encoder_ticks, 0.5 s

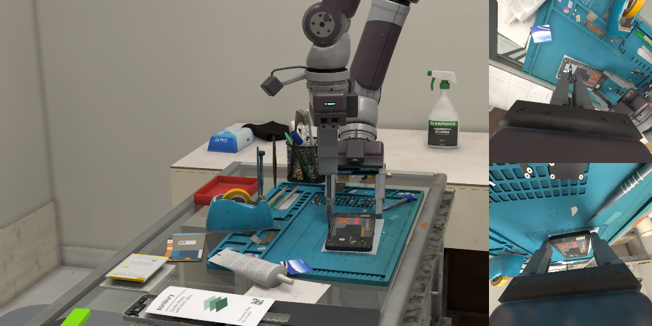R joints -20 43 56 63 76 37 -148, 402 74 25, -8 60 -80, -99 -14 0, 74. L joints 3 21 35 99 0 25 -164, 417 206 141, 0 0 -100, 32 -95 0, 14. Torso joints 915. Base. Camera 121 1414 486, 33 -91 -26, -94 -33 -3
1822,2533,2681,2760,2916,2473,359,74,2078,2291,2444,3172,2049,2330,184,14,915,0,0,2048

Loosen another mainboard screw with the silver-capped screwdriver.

1822,2532,2681,2761,2916,2473,360,68,2079,2296,2448,3170,2050,2325,178,0,915,0,0,2048
